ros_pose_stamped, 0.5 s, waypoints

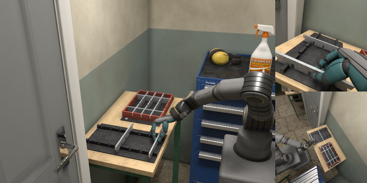R 438 101 33, 10 48 -87, 99 -9 6, 3, tips 13 30 105, 20 45 105, 5 46 105. Base. Camera 173 1078 731, 30 -85 -43, -95 -32 -2
pose: {position: {x: 0.4376, y: 0.1006, z: 0.0326}, orientation: {x: -0.708, y: -0.660, z: -0.205, w: 0.147}}
gripper: {position: 0.0027}
thumb: {thumb_x: 0.0130, thumb_y: 0.0300, thumb_z: 0.1045}
index: {index_x: 0.0204, index_y: 0.0447, index_z: 0.1053}
middle: {middle_x: 0.0054, middle_y: 0.0459, middle_z: 0.1050}
base: {forward: 0.0000, left: 0.0000, turn_left: 0.000}

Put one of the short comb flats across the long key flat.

pose: {position: {x: 0.4381, y: 0.0989, z: 0.0540}, orientation: {x: -0.711, y: -0.656, z: -0.204, w: 0.150}}
gripper: {position: 0.0000}
thumb: {thumb_x: 0.0188, thumb_y: 0.0707, thumb_z: 0.0788}
index: {index_x: 0.0154, index_y: 0.0267, index_z: 0.0943}
middle: {middle_x: 0.0034, middle_y: 0.0249, middle_z: 0.0920}
base: {forward: 0.0000, left: -0.0001, turn_left: 0.000}
